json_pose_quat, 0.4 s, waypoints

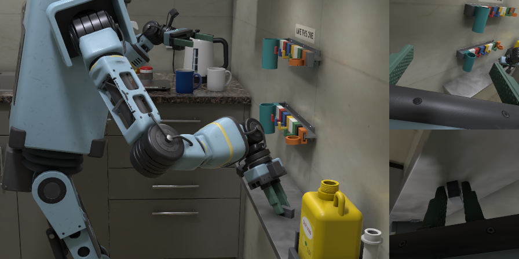R 459 -422 18, 30 -49 -82, 85 53 -1, 22. L 456 264 370, 59 -80 -7, -80 -59 -9, 110. Base. Camera -166 -1626 572, 30 92 -25, 95 -30 2
{"right": {"position": [0.459, -0.422, 0.018], "rotation": [0.262, 0.462, 0.834, -0.148], "gripper": 0.022}, "left": {"position": [0.456, 0.264, 0.370], "rotation": [0.280, 0.637, -0.357, 0.622], "gripper": 0.110}, "base": [0.000, 0.000, 0.000]}

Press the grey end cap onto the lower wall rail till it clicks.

{"right": {"position": [0.454, -0.415, 0.031], "rotation": [0.265, 0.459, 0.834, -0.152]}, "left": {"rotation": [0.281, 0.639, -0.356, 0.621]}}
